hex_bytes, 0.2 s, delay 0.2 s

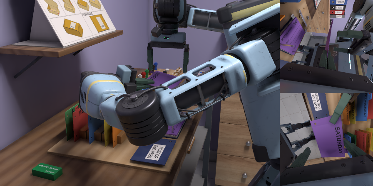R 94 266 1098, 0 100 0, -95 0 31, 110. L 31 305 1042, 85 13 51, 20 -98 -7, 1. Base. Camera 1357, 0 31 95, 100 0 0

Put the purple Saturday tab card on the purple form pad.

80080080080080080000A8647F98B67607FD769FFF800800800
